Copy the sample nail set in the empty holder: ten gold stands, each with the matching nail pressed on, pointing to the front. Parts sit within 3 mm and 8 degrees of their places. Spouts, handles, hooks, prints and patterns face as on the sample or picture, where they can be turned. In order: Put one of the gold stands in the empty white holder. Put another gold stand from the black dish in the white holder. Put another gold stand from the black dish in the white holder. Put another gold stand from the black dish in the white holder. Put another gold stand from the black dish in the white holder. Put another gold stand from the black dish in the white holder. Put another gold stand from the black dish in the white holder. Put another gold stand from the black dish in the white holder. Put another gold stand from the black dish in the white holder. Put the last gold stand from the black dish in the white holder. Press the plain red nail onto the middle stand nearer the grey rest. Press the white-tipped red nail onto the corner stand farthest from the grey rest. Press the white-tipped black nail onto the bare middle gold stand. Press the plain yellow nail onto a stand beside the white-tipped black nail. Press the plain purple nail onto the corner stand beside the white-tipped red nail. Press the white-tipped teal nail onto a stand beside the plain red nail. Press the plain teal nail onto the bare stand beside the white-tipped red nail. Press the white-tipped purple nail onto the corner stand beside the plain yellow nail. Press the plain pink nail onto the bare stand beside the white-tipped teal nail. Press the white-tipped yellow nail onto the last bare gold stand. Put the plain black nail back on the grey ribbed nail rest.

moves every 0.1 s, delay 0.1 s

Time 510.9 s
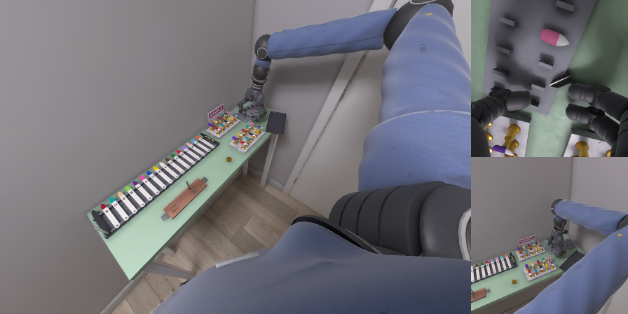C550 R526635445486599500585512448046t500465658i515533660m485533660e622518381

R501484497500502498500
R501480498500501498500
R501486498
R500494499500501499500
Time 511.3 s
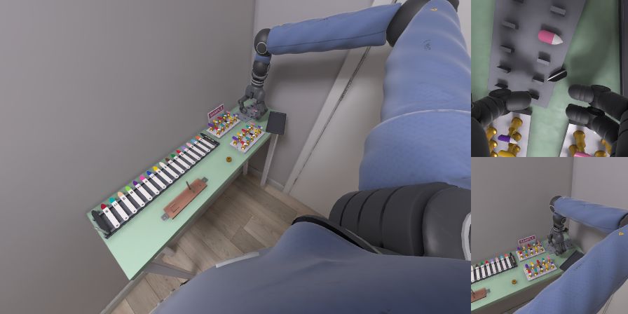C550 R527629444489599501584510446046t500465658i515533660m485533660e622515381

hold
R499499499
R499498498t500498503i500505506m500505505
R502492498499502498500t500494511i500513518m500513518
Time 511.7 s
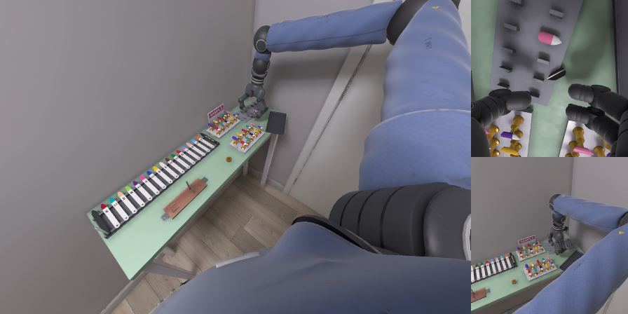C550 R527629444489599500583509445046t500465659i515533660m485533660e621515381

R505487498498505496500t500485517i500516516m500515516
R506488498497506495500
R508491497497507494500i500505503m500505503
R509495497497508493500t500497502
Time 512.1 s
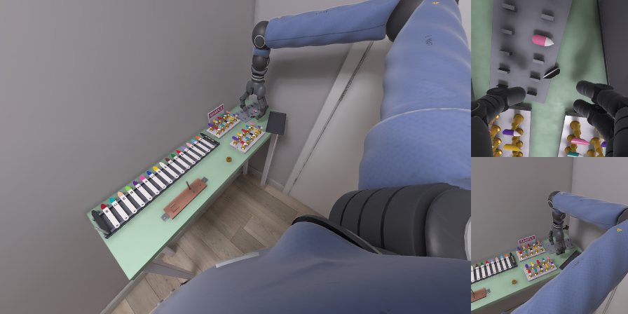C550 R530625444495600498579503439076t500451675i515550677m485549677e618512382

R509497498497508493500e482494507
R507498498497508493500t500499499e481493507
R507499498497507493500t500499500e481491506
R506501497497506495500e482491505
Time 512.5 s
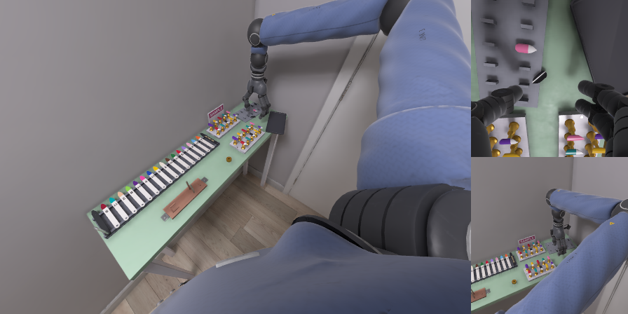C550 R534625443504600493571492430080t500449676i515551678m485551678e612508384

R505503498498505496500e486494504
R503507498499503497500e489501505
R501510499e493506505
R501507499500500499500
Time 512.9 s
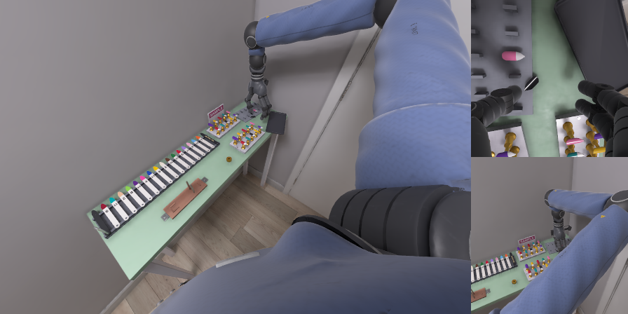C550 R536627443509599490566486426080t500448676i515551678m485551678e608507385

hold
hold
hold
hold
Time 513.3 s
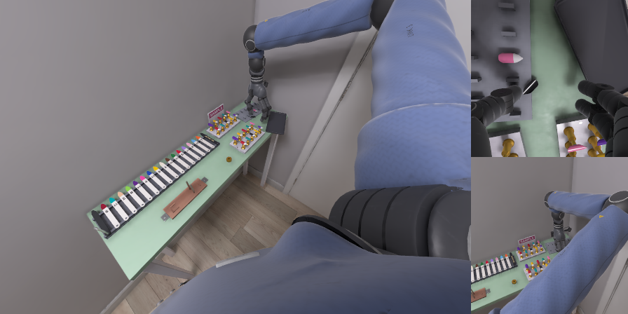C550 R536629443510599490566486426080t500448676i515551678m485551678e607507385

R500502499500499500500
R501504500500498500500
R502503500500498500500
R502500499500498500500
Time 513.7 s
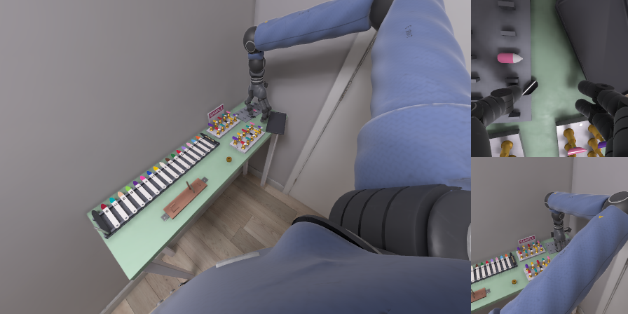C550 R537630443510599490567486428080t500448676i515551678m485551678e607508386

R503499497500497500500
R504498496500495500500
R505498497500495500500
R505498497501496500500
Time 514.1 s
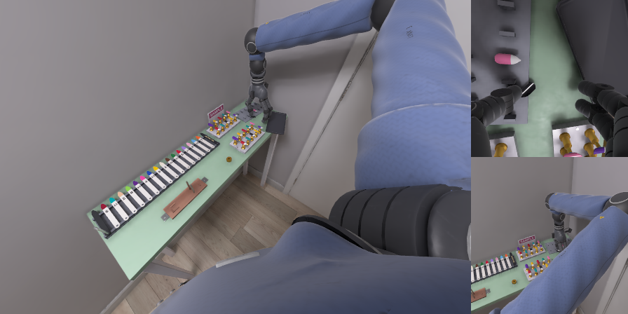C550 R539631443510599490572486432080t500448676i515551678m485551678e609508385

R503498496
R502498495500499500500
R501499494500501500500
R500499493500502500500
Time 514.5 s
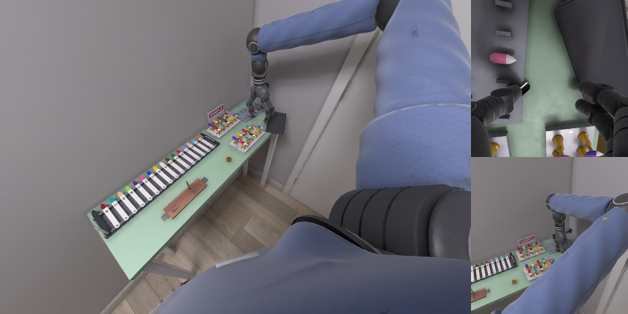C550 R540631441510599491573486433080t500448676i515551678m485551678e611508384

R500498492500502500500
R499498492500502500500
R499498492500502500500
R499498492500503500500
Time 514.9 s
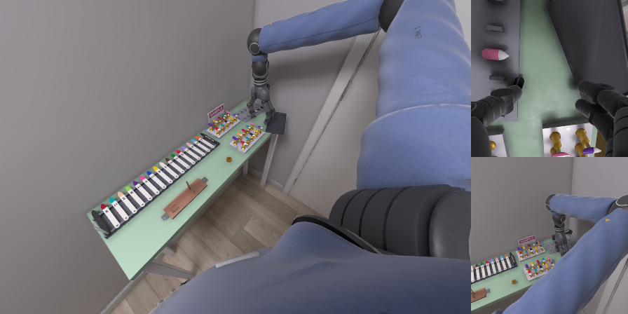C550 R540631439510599491571487431080t500448676i515551678m485551678e613508383

R500498493
R500499493500502500500
R500498495
hold
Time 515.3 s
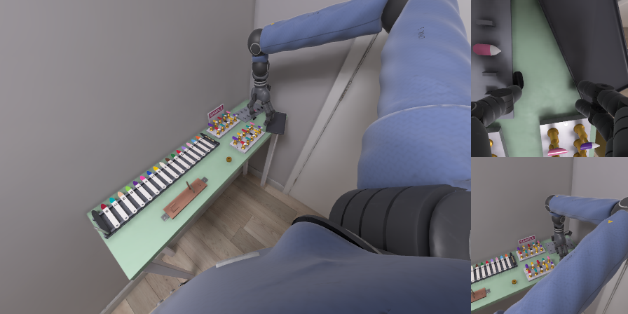C550 R540631436509599490569487429080t500448676i515551678m485551678e614509383

R498495501500499500500
R497492503501498501500
R495491506503496503500
R495492508505494505500e508497495
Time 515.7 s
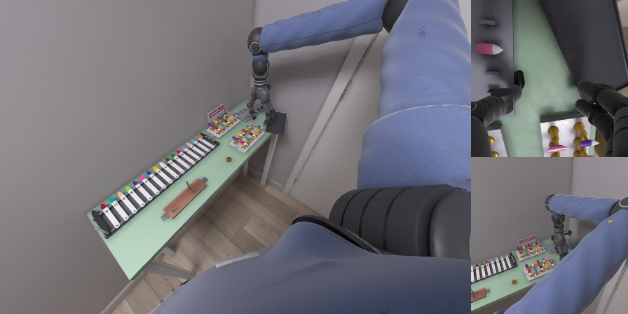C550 R539629437508599492571488430080t500448676i515551678m485551678e615508382

R495493509505492505500e509499495
R495495508504492505500
R497497504503495503500
hold
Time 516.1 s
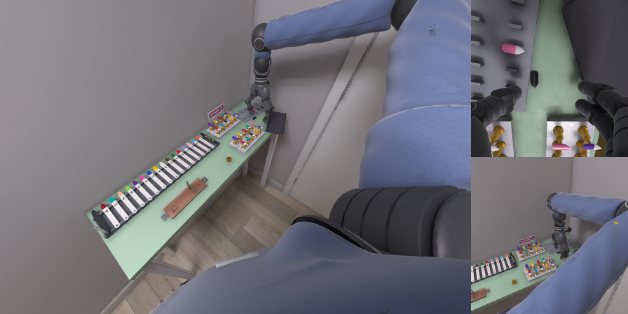C550 R537627442502600498578498438080t500448676i515551678m485551678e619507380

R499498499
hold
Rt500504500i500496500m500496500
R498498499500499501500t500510491i500488488m500488488
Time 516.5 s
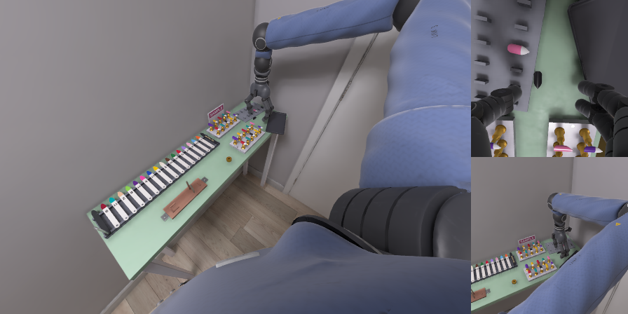C550 R537627442502600499579498438079t500448676i515550678m485550678e619507380

R497498499500498502500t500512488i500488488m500488488
R495498500500497503500t500512484i500488484m500488484
R493498501501497504500t500509494i500499500m500500501
R491498501501496504500t500506501i500497502m500497502
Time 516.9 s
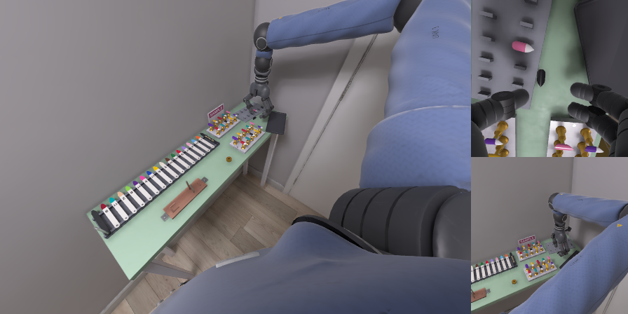C550 R535627442497600500581502441050t500464662i515536664m485536664e620508380

R492499500501496504500t500497502i500498496m500498496
R492499501501496505500t500497498i500497493m500497493
R492500501500496505500t500498495i500499494m500499494
R492501500500496504500t500502495i500500498m500500498
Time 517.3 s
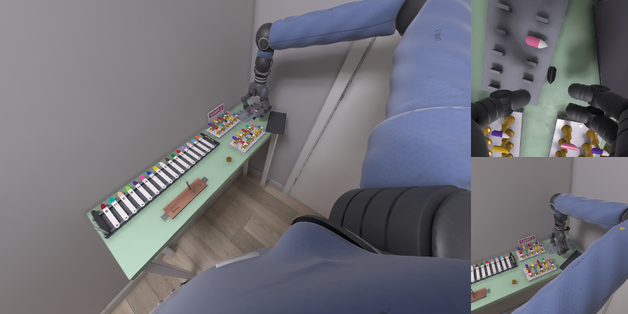C550 R531627443491600500584508447048t500463661i515534660m485534661e622510379

R493502500501497503500t500503501i500498499m500498499e503512502
R495504500501498503500t500507500i500494498m500494497e505516502
R497506500500498502500t500500499i500500501m500499500e505516502
R498509499t500499498i500502501m500501501
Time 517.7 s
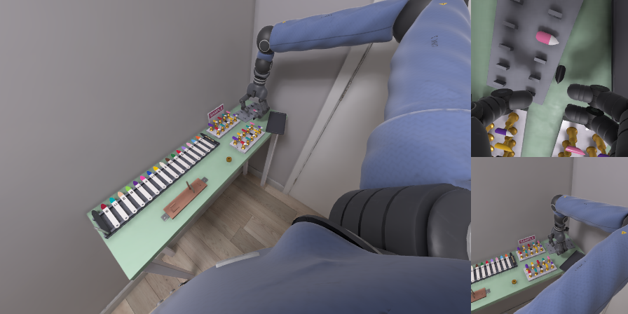C550 R529630444487599500586511450041t500467659i515531660m485531659e624515380

R498510499501499501500i500503501m500503501
R498510499
R499508499
R499504499
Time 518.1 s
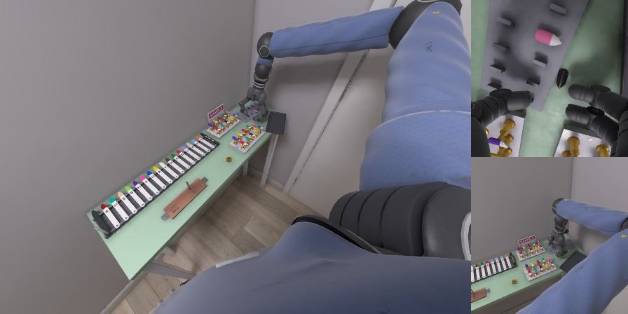C550 R528635444486599500586512451045t500465659i515533660m485533660e624518380

hold
R500498498
hold
hold
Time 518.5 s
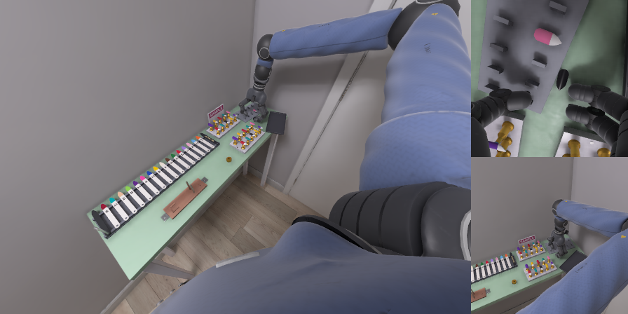C550 R528635444486599500586512451045t500465659i515533660m485533660e624518380

hold
R499502499
R499504499500501500500
R499504499
R499501500500500500500
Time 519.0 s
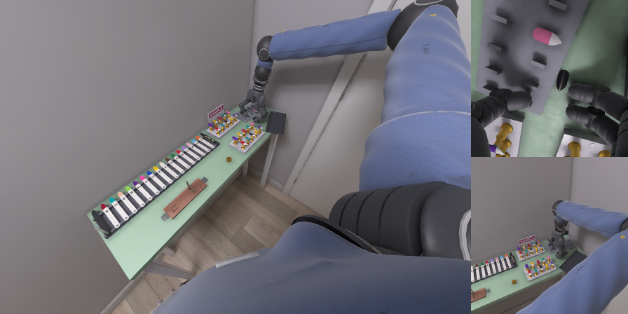C550 R528637444486599500586512450045t500465659i515533660m485533660e624519381

R498499500
R498499500
R498499500
R498498501
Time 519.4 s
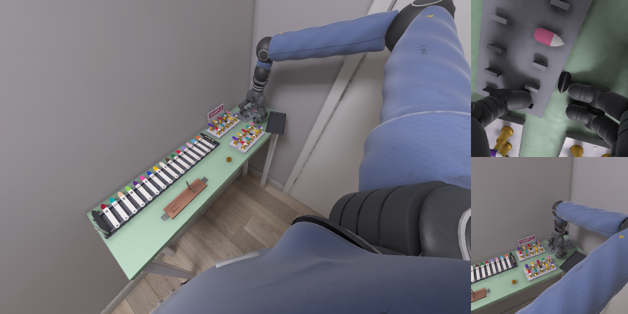C550 R527638445486599500586512451045t500465659i515533660m485533660e623519381

hold
R498498499
R499498499
hold
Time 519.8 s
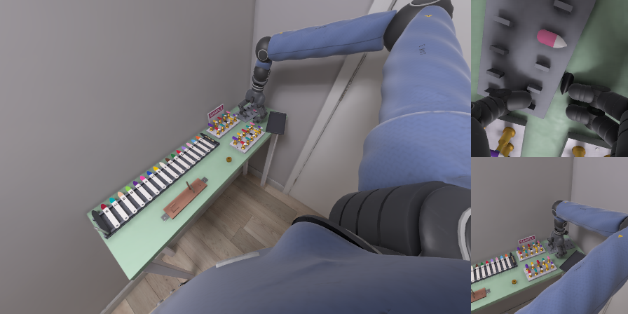C550 R527637445486599500586512451045t500465659i515533660m485533660e622519382

hold
hold
hold
R499497499
R499496499
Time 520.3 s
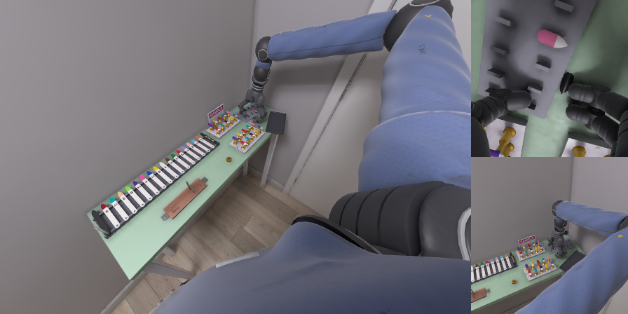C550 R527637445486599500586512451045t500465659i515533660m485533660e622519382

hold
R499497498
R499497499
R499496500
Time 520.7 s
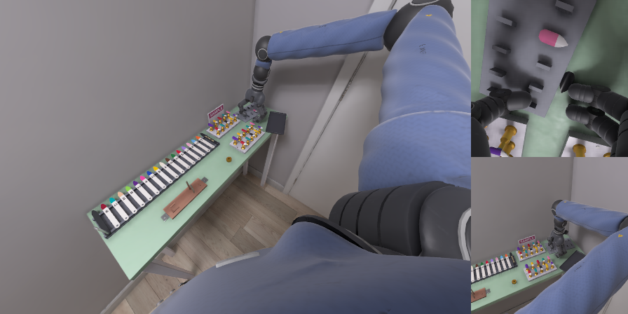C550 R527637445486599500586512451045t500465659i515533660m485533660e622519382

hold
R499497499
R498497499
hold
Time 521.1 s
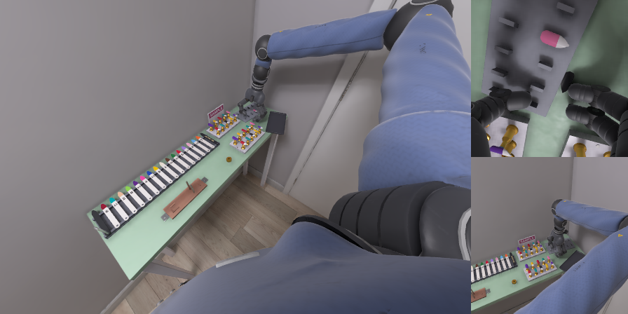C550 R526636445486599500586512451045t500465659i515533660m485533660e622519382

hold
R500498499
hold
hold
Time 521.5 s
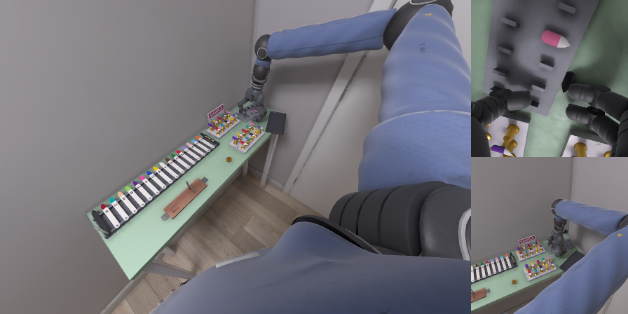C550 R526636446486599500586512451045t500465659i515533660m485533660e622518382

hold
hold
R499497500
R498497501
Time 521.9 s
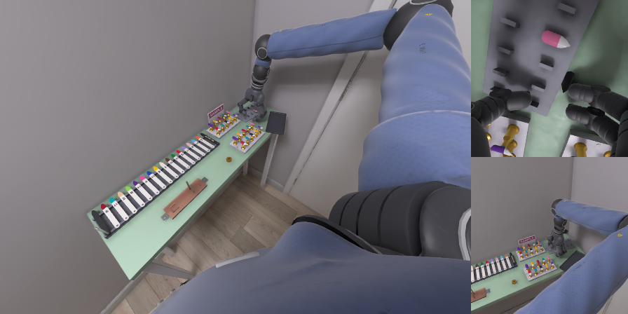C550 R526635446486599500586512451045t500465659i515533660m485533660e622518382

R497497501
R496497502
R496497502
R496498502
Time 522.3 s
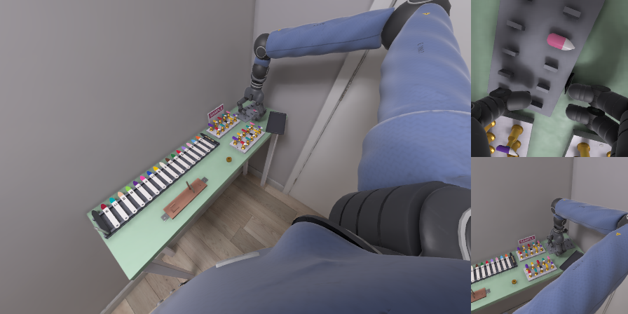C550 R525635447486599500586512451045t500465659i515533660m485533660e620518382

R497498501
R497498501
R497498501
R498499501
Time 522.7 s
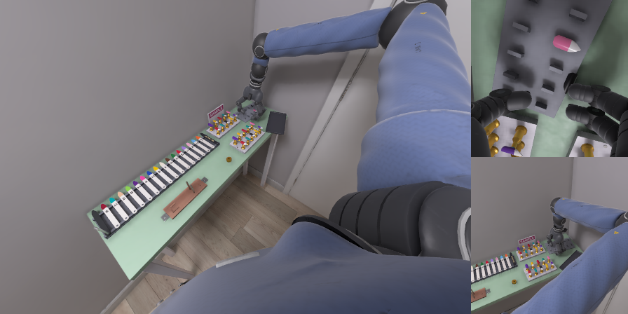C550 R524635448486599500586512451045t500465659i515533660m485533660e618518383

R499499500
hold
R500495498
R501491498500502499500
